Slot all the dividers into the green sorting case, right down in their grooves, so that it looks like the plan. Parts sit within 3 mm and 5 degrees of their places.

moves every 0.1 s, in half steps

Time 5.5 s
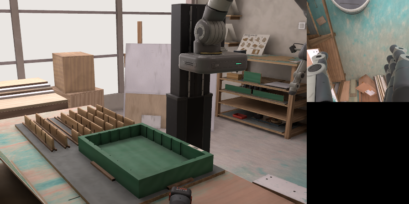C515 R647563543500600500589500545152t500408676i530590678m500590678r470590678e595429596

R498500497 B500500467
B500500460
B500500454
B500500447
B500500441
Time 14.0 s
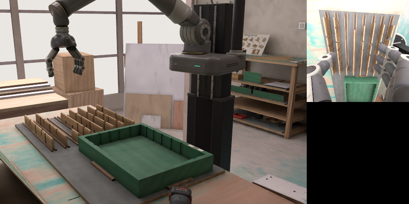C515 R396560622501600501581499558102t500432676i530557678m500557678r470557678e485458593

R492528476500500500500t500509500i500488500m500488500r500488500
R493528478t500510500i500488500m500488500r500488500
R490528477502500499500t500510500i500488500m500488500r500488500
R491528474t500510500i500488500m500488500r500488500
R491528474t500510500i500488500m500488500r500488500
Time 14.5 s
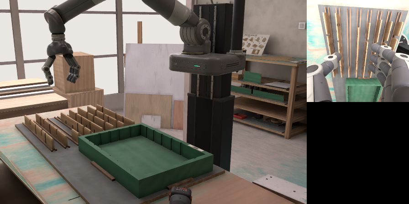C515 R394568615502600502581497558071t500445676i530539678m500539678r470539678e482464590

R492528476500500500500t500511500i500488500m500488500r500488500
R492528476t500511500i500488500m500488500r500488500
R492528476t500512500i500488500m500488500r500488500
R489528476500500500500t500512500i500489500m500489500r500489500
R490528477502500499500t500512500i500494500m500494500r500494500
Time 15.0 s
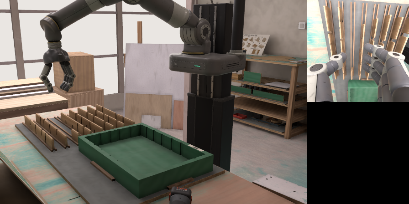C515 R392575608503600502581496558038t500461676i530522678m500522678r470522678e480470587

R492530476t500513500i500496500m500496500r500496500
R492528476t500513500
R492528476500500500500
R490528477t500507498i500496499m500496499r500496499
R489528476500500500500t500504500i500499500m500499500r500499500
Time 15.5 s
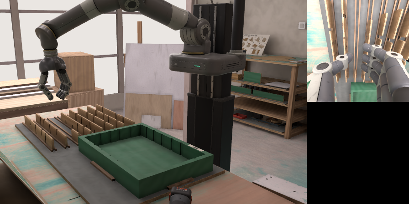C515 R389583602504600503581495558020t500475676i530518678m500518678r470518678e477477585

R491528474t500507498i500497499m500497499r500497499
R492528476502500499500t500513496i500494498m500494498r500494498
R492528476t500501500i500501500m500501500r500501500
R491528474
R492528476499500498500
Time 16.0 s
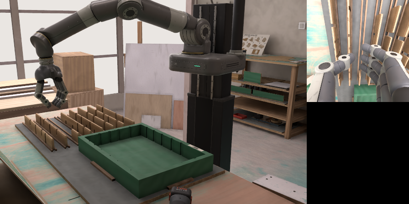C515 R387591595505600504581494558014t500480675i530518678m500518678r470518678e475485583

R492528476
R490530477500500500500
R492528476
R493524478500500500500
R494520482
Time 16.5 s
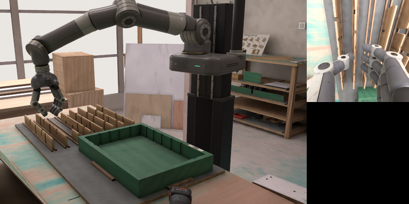C515 R385599588506600504581493558017t500479675i530519678m500519678r470519678e473493583

R495516486500500500500
R497508492
R498504497
hold
R500500500
hold
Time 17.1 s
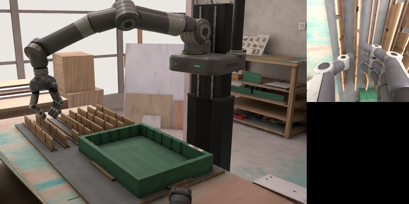C515 R384601587506600504581493558017t500479675i530519678m500519678r470519678e472496583

hold
R502510499
R502524499
R503534498
R502536499t500502500i500499500m500499500r500499500
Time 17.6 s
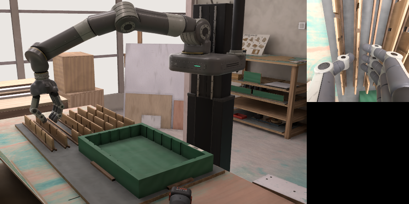C515 R384606586506600504581493558017t500479675i530519678m500519678r470519678e471498583

R503536500t500504499i500498500m500498500r500498500
R501530502t500502500i500497500m500497500r500497500
R500522500t500504500i500496500m500496500r500496500
R500514500t500503501i500496500m500496500r500496500
Rt500503500i500496500m500496500r500496500
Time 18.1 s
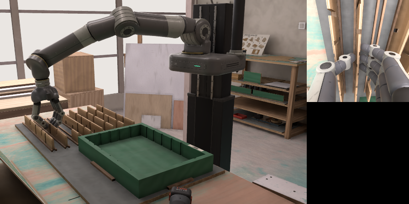C515 R385613587506600504581493558008t500483676i530514678m500514678r470514678e470503583

Rt500504500i500495500m500495500r500495500
Rt500499500i500495500m500495500r500495500
Rt500501500i500499500m500499500r500499500
R500498500t500512495i500496498m500496498r500495498
R500490500t500523489i500491495m500491495r500491495
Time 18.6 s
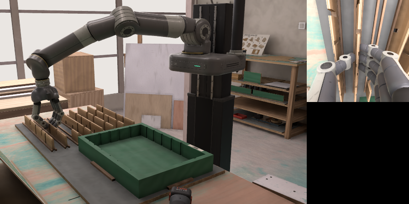C515 R385612587506600504581493558005t500484676i530511678m500512678r470512678e471503583

R500474500t500528485i500487494m500487494r500487494
R500446500t500526486i500487494
R500422500i500486494m500486494r500486494
R503412498
R510416493
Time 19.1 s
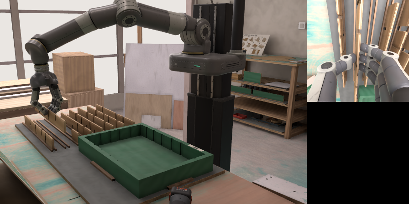C515 R385594586505600504581493558003t500485675i530511678m500511678r470511678e473492582

R521440481
R531466471
R541486461
R547494456502498499500
R550498454502492499500
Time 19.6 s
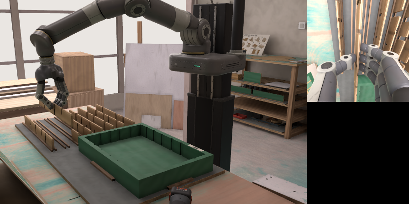C515 R395588577506600504580493559003t500485675i530511678m500511678r470511678e482483576

R550500454502486499500
R549500455500472500500
R549498455500458500500
R550498454502448499500
R550500454500442497500
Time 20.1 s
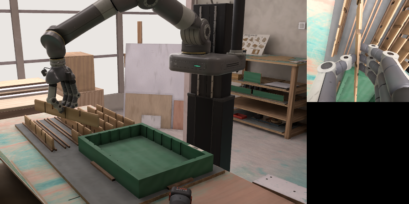C515 R409588565504600506554493584003t500485675i530511678m500511678r470511678e494475569

R550500454500440497500
R550498457500440500500
R550498454500440500500
R550498454500442500500
R550498454502442499500
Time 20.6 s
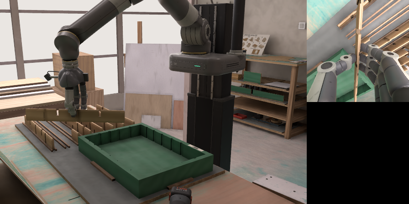C515 R423588552500600508500492600003t500485675i530511678m500511678r470511678e504466567

R550500457502442499500
R550500454500442500500
R549498455500440500500
R552498456500440500500
R550498457500442500500
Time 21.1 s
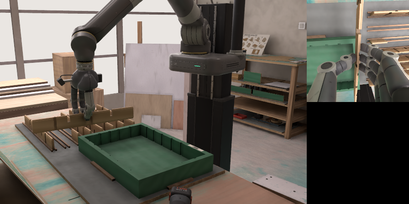C515 R437588540495600507445492583003t500485675i530511678m500511678r470511678e512459567

R552500456502442499500
R549498455500442497500
R549500455499442498500
R549498455500440500500
R552498456500440500500
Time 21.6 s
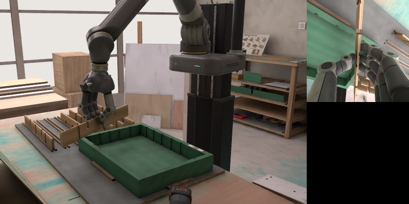C515 R451588528492600504409492540003t500485675i530511678m500511678r470511678e517455568

R549498455498442501500
R548500458500442500500
R550500457500442500500
R550498454499442498500
R549498455499442498500
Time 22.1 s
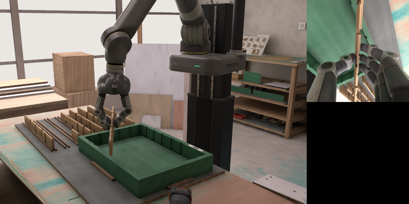C515 R465588516492600499401492485003t500485675i530511678m500511678r470511678e520452569

R547500456500440500500
R547502459500442500500
R541506464499454498500
R529512473499466498500
R516520485500478500500
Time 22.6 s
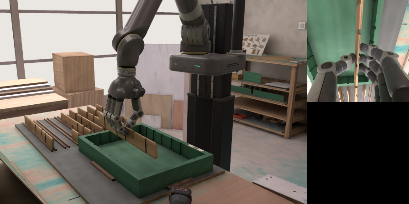C515 R476590506493600495418492444003t500485675i530511678m500511678r470511678e520452569

R508524494
R503522498
R501520502497500500500
R498512501
R498504501500500500500
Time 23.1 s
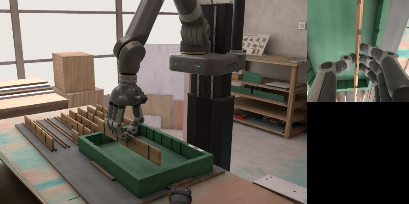C515 R476595506493600494419491442003t500485675i530511678m500511678r470511678e519455567

hold
hold
hold
R500500503500500503500
R500504503498500504500
R500508500497500502500
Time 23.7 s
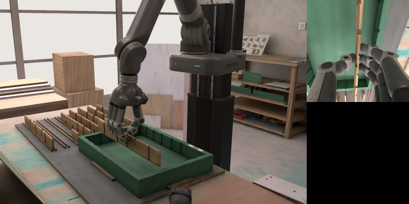C515 R476596506492599494419490442003t500485675i530511678m500511678r470511678e520455567

R498508501t500525488
R498510501
R500510500
R502510499
R500510500
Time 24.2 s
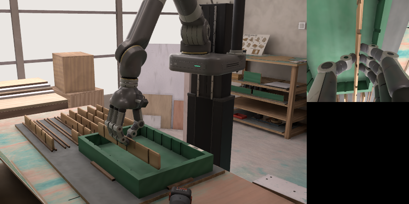C515 R476598506491599493419489442003t500485675i530511678m500511678r470511678e519456566

R500506503
R500504503
R498504501501500502500
R500504500
R502502499501500502500
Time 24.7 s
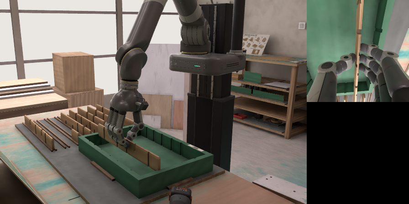C515 R476600506491599494419489442003t500485675i530511678m500511678r470511678e519458565

hold
R500500500
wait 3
R500500500
R502502499
R502504499
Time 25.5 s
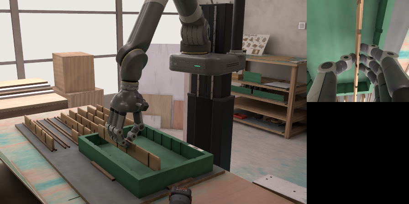C515 R476601506490599494419489442003t500485675i530511678m500511678r470511678e519458564

R498506501t500524488r500485493
R498508501
R500508500
R502506499
R501506502
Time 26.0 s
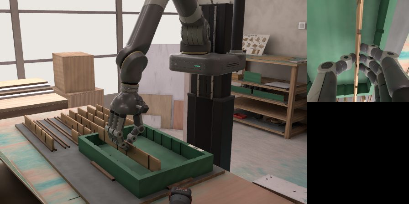C515 R476603506490599494419489442003t500485675i530511678m500511678r470511678e519459564

R500506503
R500506500
R502504499
R500504500
R498504501
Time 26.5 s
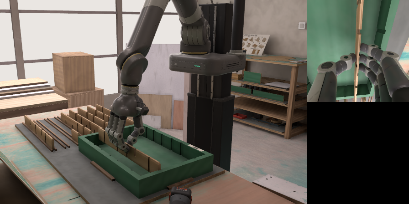C515 R476604506490599494419489442003t500485675i530511678m500511678r470511678e519460563

R500504500
R502504499
R500504500
R498506501
R500506500
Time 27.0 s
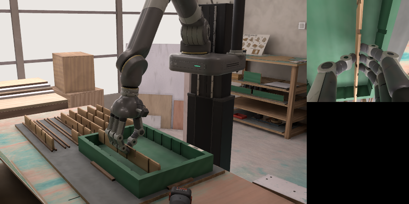C515 R476606506490599494419489442003t500485675i530511678m500511678r470511678e518461563

R502504499
R500504500
R500504503
R500504500
R502504499
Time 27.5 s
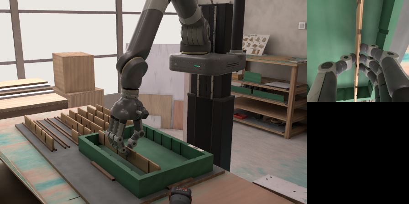C515 R476607506490599494419489442003t500485675i530511678m500511678r470511678e518462562

R501504502
R500504503
R500506500
R502506499
R501506502
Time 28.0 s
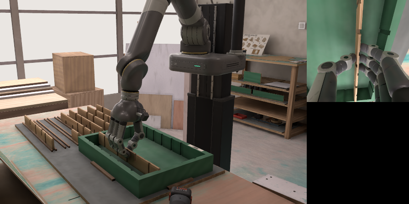C515 R476609506490599494419489442003t500485675i530511678m500511678r470511678e518463561

R500506503
R501508502
R503508498t500516493i500490496m500490496r500490496
Rt500504498i500498499m500498499r500498499
Rt500499500i500501500m500501500r500501500
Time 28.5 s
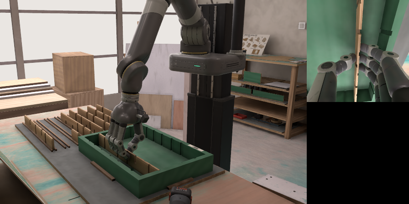C515 R476610506490599494419489442004t500485675i530512678m500512678r470512678e518464561

Rt500498500i500502500m500502500r500502500
Rt500497500i500503500m500503500r500502500
Rm500502500
Rr500501500
Rt500501500
Rt500501500
Ri500501500m500501500r500502500
Rt500499500i500502500m500502500
